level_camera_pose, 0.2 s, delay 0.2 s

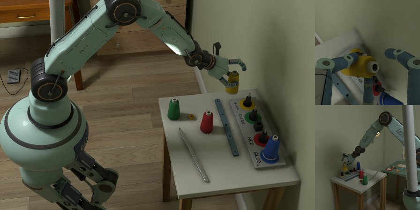R 313 1026 1189, 74 64 24, 53 -32 -78, 51, tips 0 -28 147, 39 22 147, -23 16 147. Base. Camera 1198, 0 71 71, 100 0 0
R578756547574564524553468422051t500500500i500500500m500500500 B500500500

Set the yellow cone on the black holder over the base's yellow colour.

R597756546574564521550469419036t500511496m510485494
